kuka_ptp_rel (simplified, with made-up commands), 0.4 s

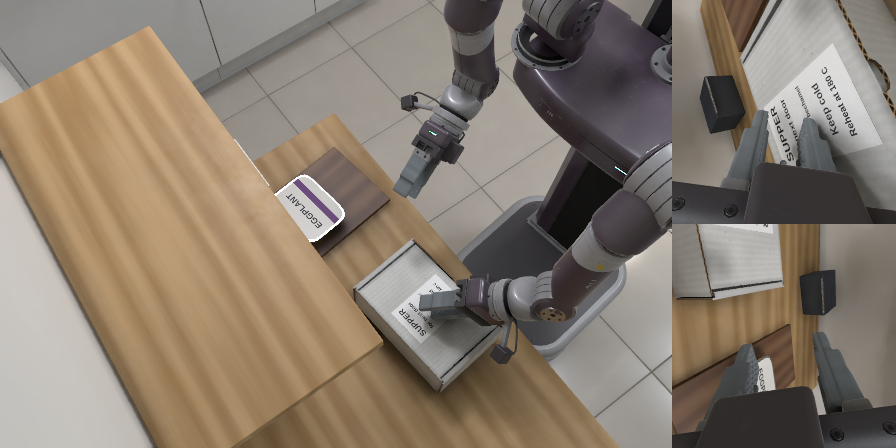R joints 6 18 42 133 -15 -71 -94, 419 -175 193, 83 15 -53, 53 9 85, 50. L joints -9 34 51 81 -51 -44 -77, 518 -4 111, 51 -62 -60, -36 47 -80, 29. Torso joints 783. Base. Camera 841 193 1194, -25 -36 -90, -75 66 -5

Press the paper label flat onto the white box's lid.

R: PTP_REL {A1 4.21, A2 -2.33, A3 -2.23, A4 1.11, A5 -4.32, A6 5.24, A7 0.06}
L: PTP_REL {A1 -4.56, A2 -2.45, A3 0.90, A4 1.11, A5 8.01, A6 1.17, A7 -5.54}
L: GRIP(30.0)
